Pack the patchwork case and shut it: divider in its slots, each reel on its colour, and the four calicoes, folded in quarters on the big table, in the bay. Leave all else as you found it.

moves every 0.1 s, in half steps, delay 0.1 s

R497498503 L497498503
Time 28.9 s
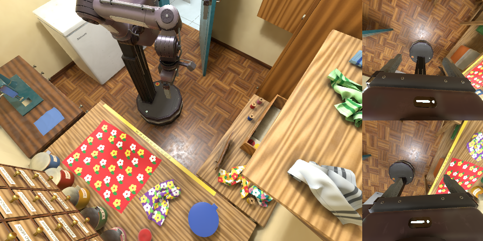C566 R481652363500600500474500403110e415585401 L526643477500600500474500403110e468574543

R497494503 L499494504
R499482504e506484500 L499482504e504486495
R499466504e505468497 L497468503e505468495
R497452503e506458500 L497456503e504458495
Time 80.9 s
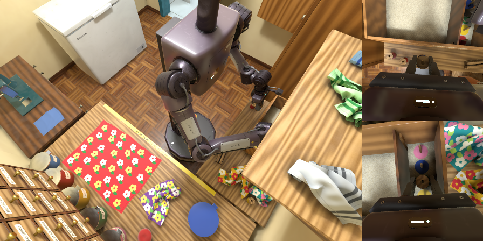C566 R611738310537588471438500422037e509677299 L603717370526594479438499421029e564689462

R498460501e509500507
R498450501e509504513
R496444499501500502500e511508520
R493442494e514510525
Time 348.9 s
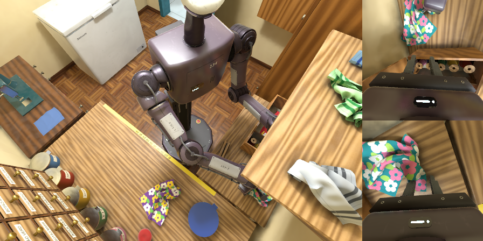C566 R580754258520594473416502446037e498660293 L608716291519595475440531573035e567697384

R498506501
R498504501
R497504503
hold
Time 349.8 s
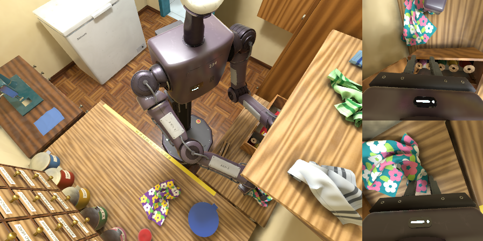C566 R580755258520594473416503446032e498660294 L608716291520595475440531573035e567697384

R502504507499500502491
R504504507 L498498501
R504504507500500500495
R506504508502500501495
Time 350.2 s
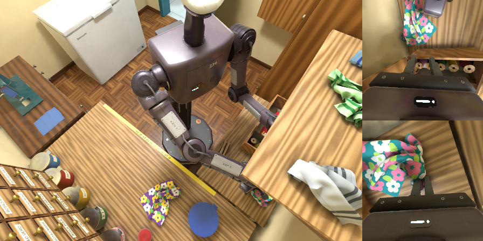C566 R583755260520594473416502446004e500660295 L608716291519595475440531573035e567697384

R502504507
R502502507500500500500
hold
hold
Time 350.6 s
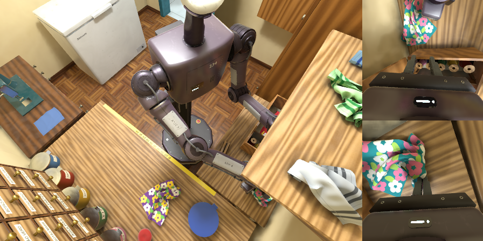C566 R584755260519594473416502446003e502660297 L608716291519595475440531573035e567697384

hold
hold
R496494501
R494488500
R492478498
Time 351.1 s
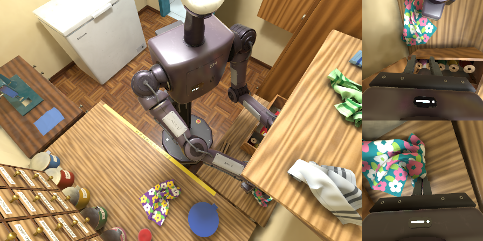C566 R584754260519594474416502446003e502660296 L608716291519595475440531573035e567697384

R488470497
R487470496
R489474495501496498500
R490478493498484499500
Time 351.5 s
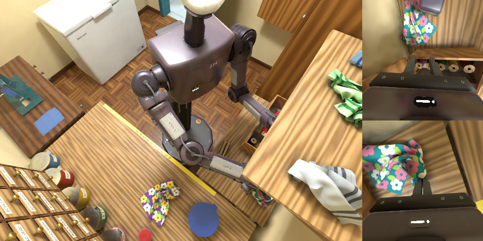C566 R582749259520594474416503446003e498658292 L608716291519595475440531573035e567697384

R488480492496472501500
R488482492496466501500
R484482489496466501500
R484484489493466502500
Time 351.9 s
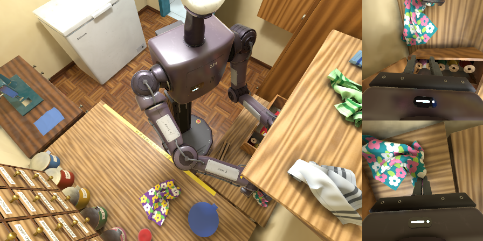C566 R580745257525594476429500429003e492656287 L608716291519595475440531573035e567697384

R484486489493466502500
R484490491494466500500
R484492489494466500500e482482484
R486492492494466500500
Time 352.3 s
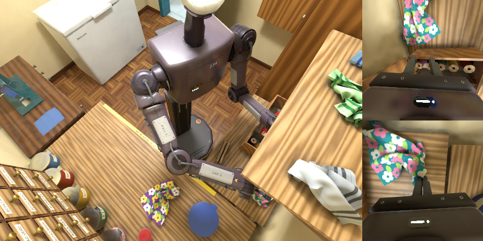C566 R577742254530593478450496413003e486654283 L608716291519595475440531573035e567697384

R485492494496464501500
R485492494496464501500
R485494494494466500500
R485494494494466500500
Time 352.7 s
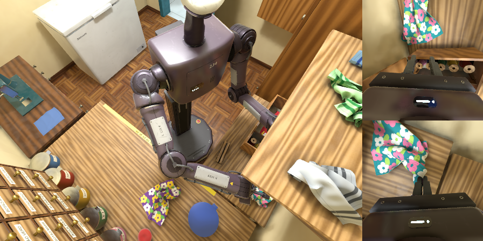C566 R574741252535592483475492403003e482650279 L608716291519595475440531573035e567697384

R485494494493466502500
R487494496493466502500
R484496498494466500500
R485496496494466500500
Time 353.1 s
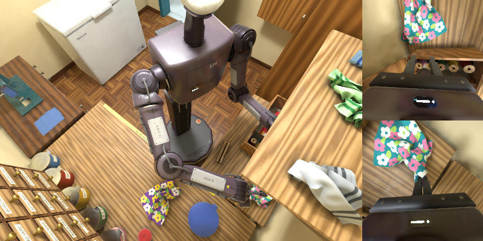C566 R571740251537592488498487401003e478648278 L608716291519595475440531573035e567697384

R484496498496466501500
R484496498496466501500
R485496496494466500500e505484495
R488496497494470500500
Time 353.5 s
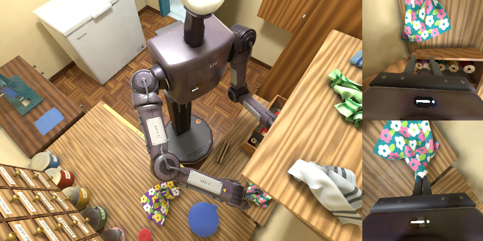C566 R568740249539592495528483405003e476645276 L608716291519595475440531573035e567697384

R490496499496476501500
R491498502498482501500
R491498502498488501500
hold
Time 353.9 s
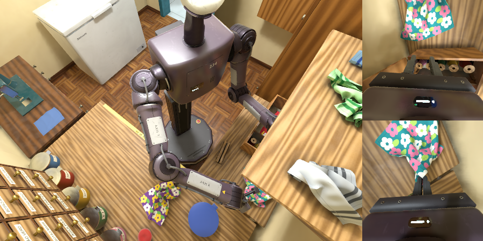C566 R566740248539592498542480412003e476642275 L608716291519595475440531573035e567697384

hold
R499498502
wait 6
L492502500502498501500
L482506499502496501500
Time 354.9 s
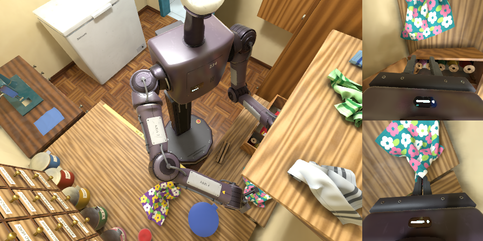C566 R566740248539592499544480413003e476642275 L608716291519595475440531573035e567697384

R499498502 L474510497502494501500
L464512494503494503500
L458514492503492503500
L455518491503490503500
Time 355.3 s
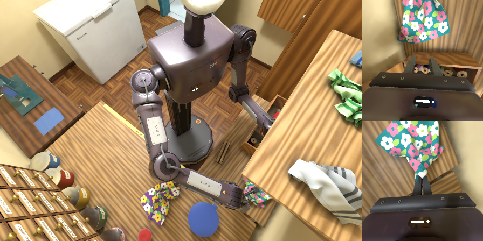C566 R566740248539592499544480413003e476642275 L602718290519596479436529571035e568696384

L453520491503490503500
L453518491503490503500
L456522494503492503500
L462528495503490505500
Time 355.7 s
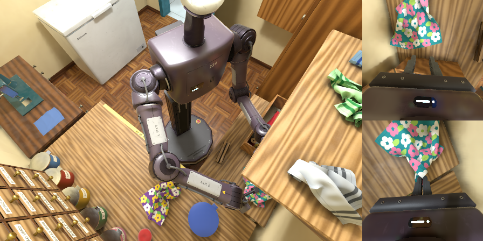C566 R566740248539592499544480413003e476642275 L591723287519597483430525567035e568696383

R499498504 L466534497504488507500
L469536498506488508500
L475540501507488510500
L481540503507486510500
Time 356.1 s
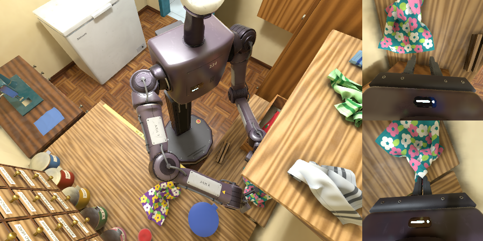C566 R566740248539592499544480413003e476642275 L584731286515598489423519561035e566696381

L482540503507486510500
L487536503506488508500
L489534503504492507500
L493534504503496505500
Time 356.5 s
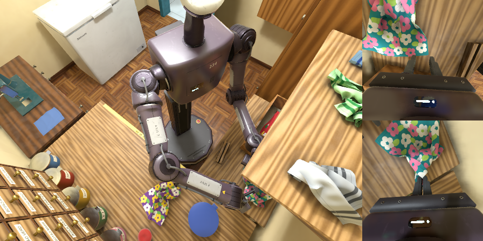C566 R566740248539592499544480413003e476642275 L581740286508600495416510554035e563696379

L495536503503498505500
L498534501503496505500
L498532501503496505500
L499530502
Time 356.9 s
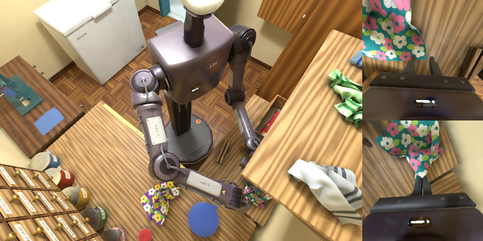C566 R566740248539592499544480413003e476642275 L580748286505600498415505552035e561695377

L501524504501498502500
L499518504501498504500
L499514502501498502500
L499508502
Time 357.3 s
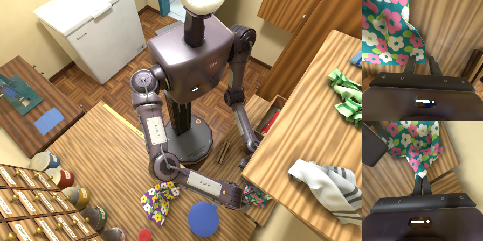C566 R566740248539592499544480413003e476642275 L580754286502600499414502551035e560695376

L499504502
L499500502499500502500
hold
hold
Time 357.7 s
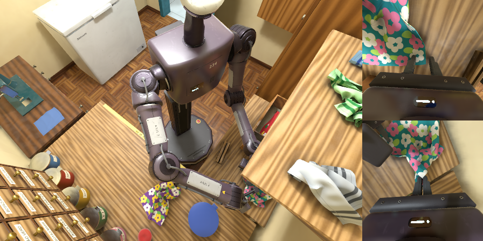C566 R566740248539592499544480413003e476642275 L580755286501600500414501550035e560695376

hold
hold
L503498505
hold
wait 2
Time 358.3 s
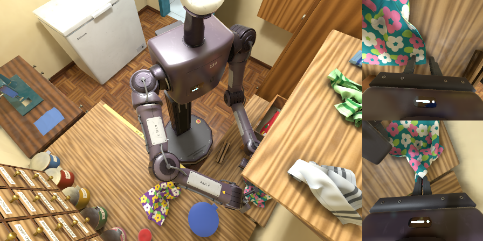C566 R566740248539592499544480413003e476642275 L580755286501600499414501550035e560695376

L499500502
L499504502
L499506502
L499504502
L499506504
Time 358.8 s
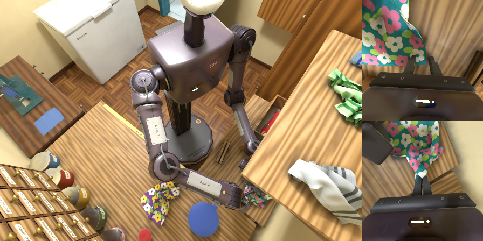C566 R566740248539592499544480413003e476642275 L580755286501600499414501550035e560695376

hold
R499500502
hold
L501504502502500501491
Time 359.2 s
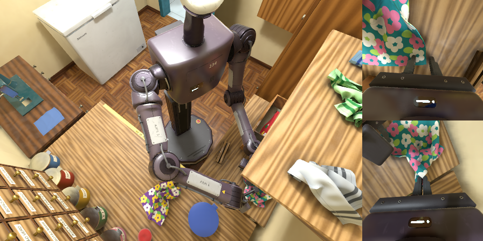C566 R566740249539592499544480413003e476642275 L580756286502600499414502550035e560695376

L506504502
L509506498500500500483
L509504498
L508504500499500502482
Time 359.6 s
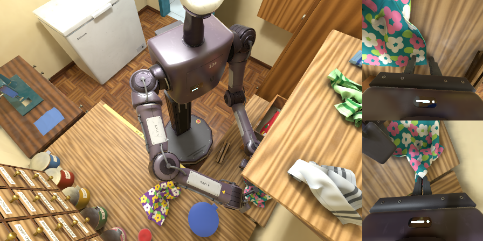C566 R566740248539592499544480413003e476642275 L581756285502600499414502550027e561694375

L508504500
L506506500502500501495
L508506500
L506506502
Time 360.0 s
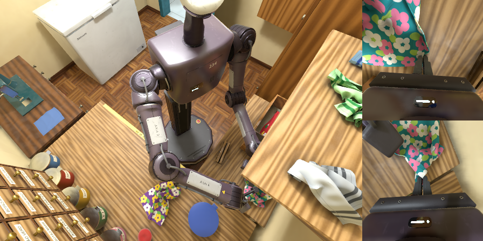C566 R566740249539592499544480413003e476642275 L583755284502600499414502550003e562693373

L506506502
hold
hold
hold
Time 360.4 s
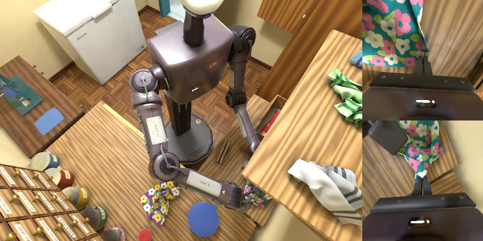C566 R566740248539592499544480413003e476642275 L584755284502600500414501550003e562693373

hold
R495494505496498499500 L501496504499500498500
R488490507494498500500 L501486504497502497500
R480484511491498502500 L499472504495504495500
R475480514489496501500 L499460504493504490500
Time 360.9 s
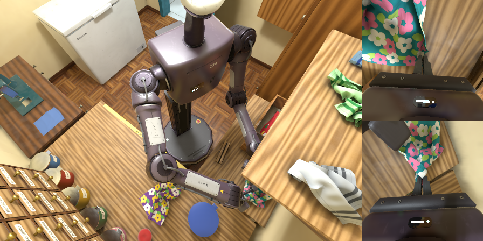C566 R564739249539592496545477414003e474641275 L584754284503600498414504551003e562694374

R469476514486496498500 L501454502489508487500
R464472517484498498500 L504450501485512485500
R464468519484498498500 L504446499482516484500
R463466521486498498500 L505442497480520484500
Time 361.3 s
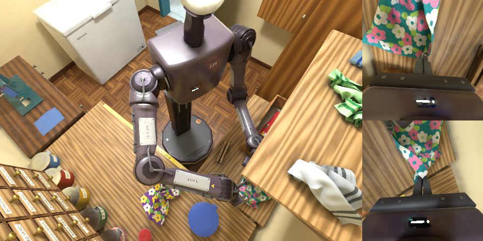C566 R557733252540591487547468418003e464638272 L584743284513598488419518556003e565696380

R465466519487498496500 L507442498480520484500
R470464517485498496500 L508444500480520484500
R475464516482498497500e469478500 L508446502478520483500
R479460515483500495500 L505448504479520486500
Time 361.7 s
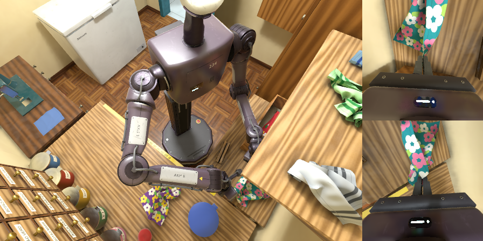C566 R550725256543587477547457423003e452634272 L586731283522593470432537563003e569697388

R486456513483502495500 L506446508479518488500
R487454511481502495500 L506444510479516488500
R489452509481502493500 L506444510480516488500
R489452509481504493500 L506444510480516488500
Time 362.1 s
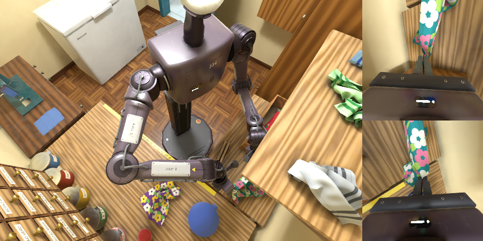C566 R547717258546582466544446428003e445630272 L587720284525585454444552565003e574698397

R492456508483504495500 L506450510482514491500
R493464509487502496500 L506458508486512492500
R496474507490500497500e496490501 L503470505490508493500
R495482503492500498500e496490499 L503480505493506496500
